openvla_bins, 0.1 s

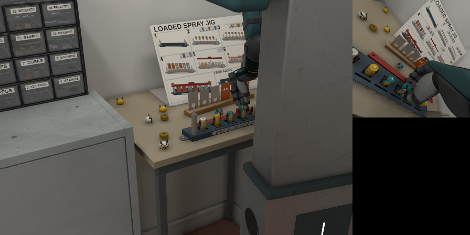R 212 -45 1238, 18 88 44, -30 -38 88, 24, tips 15 28 124, 24 67 125, 6 66 125. Base. Camera 551, -2 -91 -42

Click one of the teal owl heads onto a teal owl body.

128 128 128 128 128 128 97 128 128 128 128 128 128 128 128 128 128 128 128
